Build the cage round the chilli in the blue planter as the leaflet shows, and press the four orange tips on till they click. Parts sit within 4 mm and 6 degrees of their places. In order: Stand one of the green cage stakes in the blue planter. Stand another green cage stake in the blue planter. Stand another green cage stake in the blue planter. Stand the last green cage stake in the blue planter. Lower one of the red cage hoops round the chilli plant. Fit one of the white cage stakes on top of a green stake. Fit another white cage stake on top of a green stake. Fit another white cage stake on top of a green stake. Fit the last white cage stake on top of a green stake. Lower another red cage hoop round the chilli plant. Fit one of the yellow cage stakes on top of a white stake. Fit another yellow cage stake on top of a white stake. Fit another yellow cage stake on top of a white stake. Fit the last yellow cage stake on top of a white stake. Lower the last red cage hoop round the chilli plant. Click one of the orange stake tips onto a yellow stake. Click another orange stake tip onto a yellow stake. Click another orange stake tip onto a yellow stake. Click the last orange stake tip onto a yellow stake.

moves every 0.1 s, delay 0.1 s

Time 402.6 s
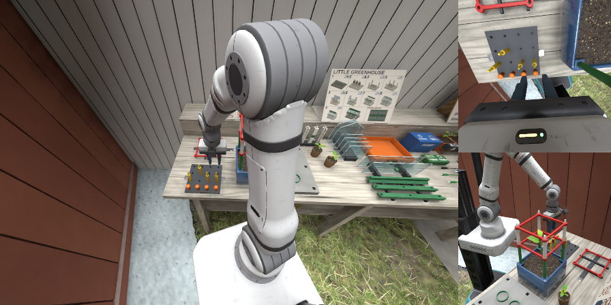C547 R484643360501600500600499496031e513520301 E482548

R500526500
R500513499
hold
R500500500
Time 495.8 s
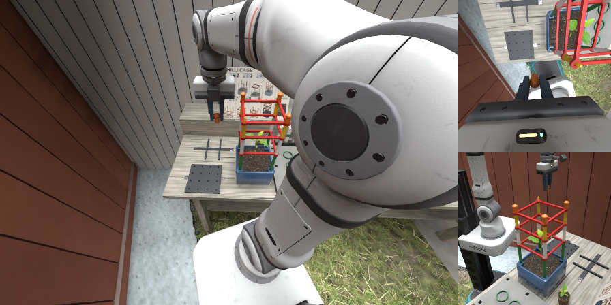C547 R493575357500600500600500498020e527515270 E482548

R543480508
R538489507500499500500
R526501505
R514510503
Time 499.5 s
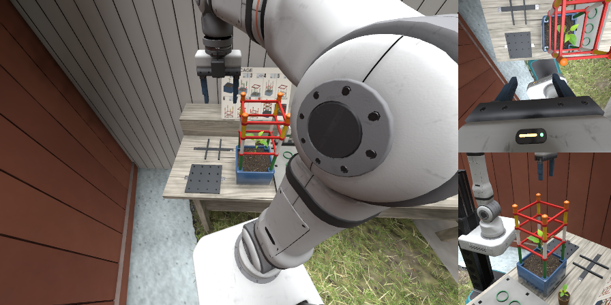C547 R492561356501600500600499499078e527515272 E482548

R460501493
R471500494
R481501497
R491501499
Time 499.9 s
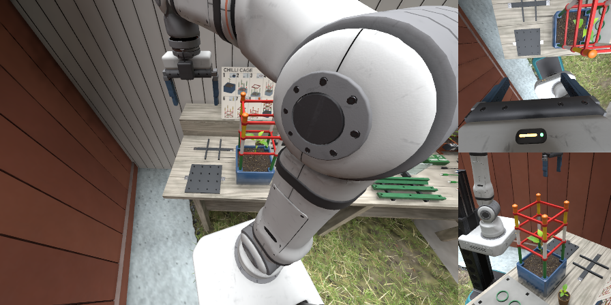C547 R475561353501600500600499499109e524515276 E482548

hold
hold
hold
hold
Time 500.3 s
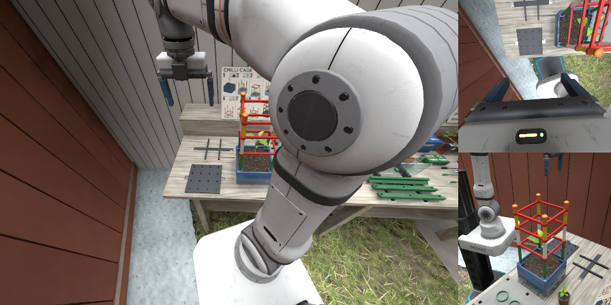C547 R473561353500600500600500499109e524515277 E482548

hold
hold
hold
hold
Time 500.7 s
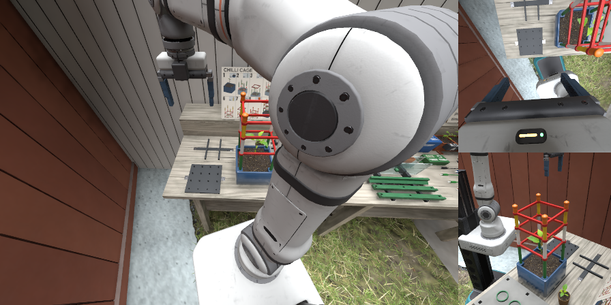C547 R473561353500600500600500499109e524515277 E482548

hold
hold
hold
hold
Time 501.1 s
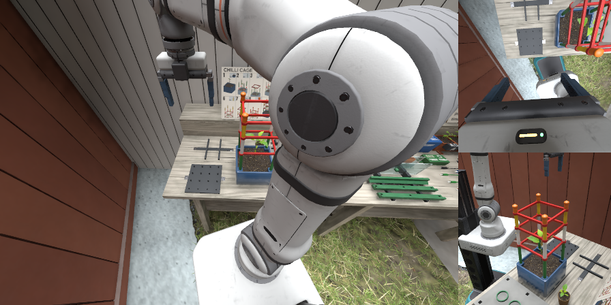C547 R473561353500600500600500499109e524515277 E482548

done
